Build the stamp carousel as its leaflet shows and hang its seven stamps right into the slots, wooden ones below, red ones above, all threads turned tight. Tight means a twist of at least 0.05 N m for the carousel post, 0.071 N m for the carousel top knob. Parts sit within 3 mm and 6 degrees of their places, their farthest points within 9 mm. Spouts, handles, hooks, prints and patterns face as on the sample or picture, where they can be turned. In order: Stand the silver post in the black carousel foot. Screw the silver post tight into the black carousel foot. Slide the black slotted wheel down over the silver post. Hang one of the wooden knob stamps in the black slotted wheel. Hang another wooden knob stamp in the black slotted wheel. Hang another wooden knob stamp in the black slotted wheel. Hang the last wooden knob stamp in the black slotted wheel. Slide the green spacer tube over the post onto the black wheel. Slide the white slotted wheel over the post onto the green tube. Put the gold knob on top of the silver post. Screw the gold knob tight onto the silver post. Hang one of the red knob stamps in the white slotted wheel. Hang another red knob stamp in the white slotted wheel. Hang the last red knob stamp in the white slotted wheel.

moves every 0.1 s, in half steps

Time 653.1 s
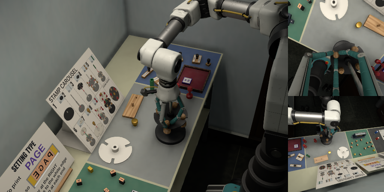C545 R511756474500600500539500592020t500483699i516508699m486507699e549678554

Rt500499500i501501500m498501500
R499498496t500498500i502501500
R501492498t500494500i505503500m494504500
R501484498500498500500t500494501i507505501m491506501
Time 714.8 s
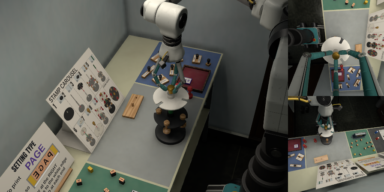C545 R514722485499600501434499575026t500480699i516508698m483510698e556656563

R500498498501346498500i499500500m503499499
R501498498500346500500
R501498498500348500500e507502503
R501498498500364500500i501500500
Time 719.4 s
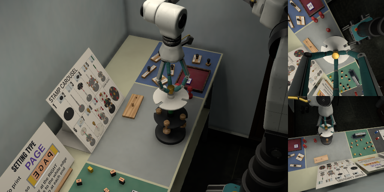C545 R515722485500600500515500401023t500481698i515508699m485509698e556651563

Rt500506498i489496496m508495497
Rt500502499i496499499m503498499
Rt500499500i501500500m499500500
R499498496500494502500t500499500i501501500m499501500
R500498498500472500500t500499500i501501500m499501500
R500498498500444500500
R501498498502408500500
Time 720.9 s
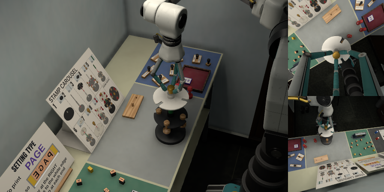C545 R514722485500600501598500522026t500480698i518510699m484510699e556654563

R500498498500346500500
R501498498500346500500i498497499
R501498498502346500500i497497499e505504503
R501498496502346500500
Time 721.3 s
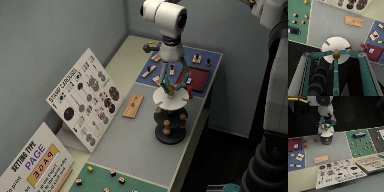C545 R514722485500600500559500581026t500480698i517508699m483510699e556655563

R501498496502346500500
R501498496501346498500
R501498498500346498500m501499499
R501498498500346500500e507502503
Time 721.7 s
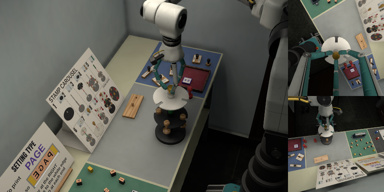C545 R514722485500600501470499595026t500480698i516508699m483510699e556656562

R501498498500346500500
R501498498500344500500i499499500m502499500
R501498496502344500500
R499498496502346500500i499500500
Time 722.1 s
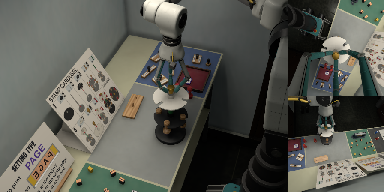C545 R514722485500600500414499551025t500480698i516508699m483510698e556656563

R501498496502348500500m502500500
R501498498502364500500m503500500
R501498498501388498500i501500500e505500505
R501498498500424500500t500501500
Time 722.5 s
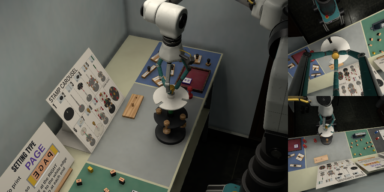C545 R514722485499600501405500469025t500480699i516508699m484510699e556657563

Ri501500500m502499499
R501498498500482500500
Rm501500499
hold
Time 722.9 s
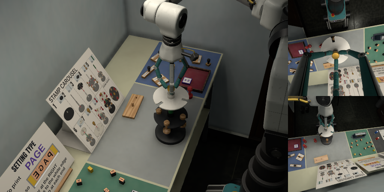C545 R514722485499600500412500452025t500480699i517508699m484510698e556657563

hold
Rt500498501i498500501m498501501
R501498498500506500500t500501500i498500499m500499500
R501498496500528500500t500501500i498500499
R501498498500558500500t500502500i498499499
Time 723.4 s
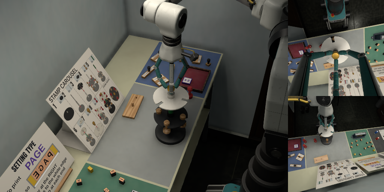C545 R514722485500600500411500455025t500480699i515508699m483510699e556657563

R500498498500594500500m501499500
R500498498500622500500
R501498498500640500500e505496503
R501498498500648500500i498500500
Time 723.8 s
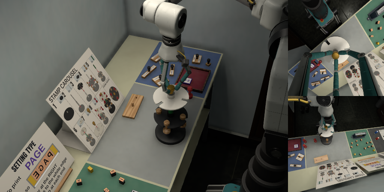C545 R514722485500600500400500501025t500480699i515508699m483510699e556657563

R501498498500652502500
R501498498500654502500m502498500
R501500496500654502500m501499500e505494503
R501500496498654500500
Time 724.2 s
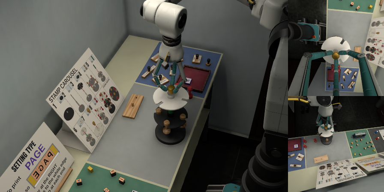C545 R514722486500600501440499580025t500481699i515509699m483510699e556656563

R501498496498654500500
R501498496498654500500
R501498498500654500500
R501498496500654502500e505492503
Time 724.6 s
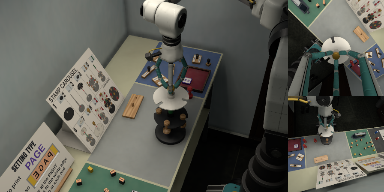C545 R514722486500600500518500598025t500481699i515509699m483511699e556655563

R501498496500654502500
R501498496500654502500
R501500498500654500500
R501500498500654500500e505494503
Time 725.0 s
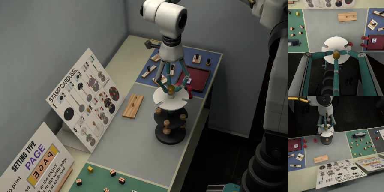C545 R514722485499600501585500553026t500481699i516509700m483510699e556654563

R501498498500656500500
R501498496500656500500
R501498496499654502500
R501498496499654502500i497499499e507494504
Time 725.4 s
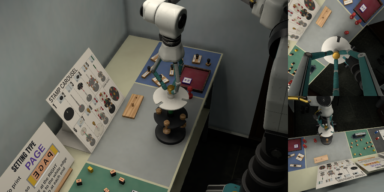C545 R514722486500600501596500472025t500481699i517509700m484510699e556653563

R501498496499654502500
R501498496500652500500
R499498496500636500500
R499498496500612500500
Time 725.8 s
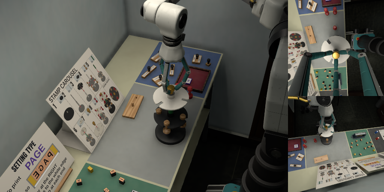C545 R515722485500600501547501412025t500480699i517509699m484509699e556652563

R500498498500576500500
hold
hold
hold
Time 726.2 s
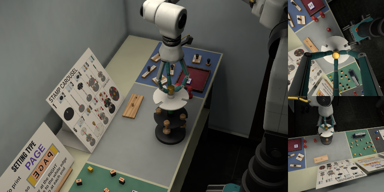C545 R514722486500600501516501401025t500480699i517509699m484509699e556652563

hold
hold
R501498496t500503499i495498499m503498499
R501498496500502500500t500504498i493496498m505497498
R501498496500504500500
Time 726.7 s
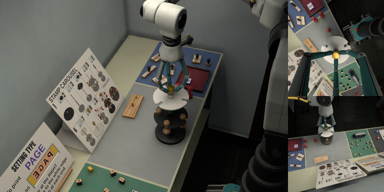C545 R514722485500600501515501401023t500481699i516508699m485509698e556652563

R501500496500510500500t500505498i492495497m506497498
R501500498500518500500t500507498i490495497m507496498
R501500498500526500500i489495497e507496504
R501500498500532500500m507496498
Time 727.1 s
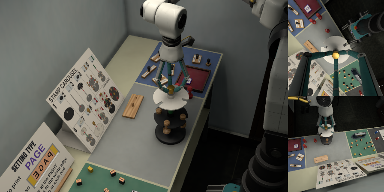C545 R515722485500600500505500400022t500481698i515508699m485508698e556652563

R500500498500538502500
R500502498500538502500t500507498i490494496m508496497
R500502498500538500500
R501502496500530500500t500509498i488493496m510495497
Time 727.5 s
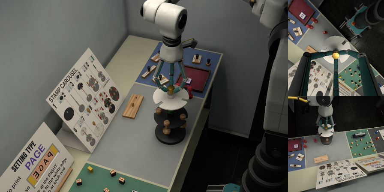C545 R514722485499600500487500401022t500481698i516508699m486508698e557651563

R501500496500522500500t500510497i486492495m511494496
Rt500511497i485492495m512493496
R501500498500506500500
hold
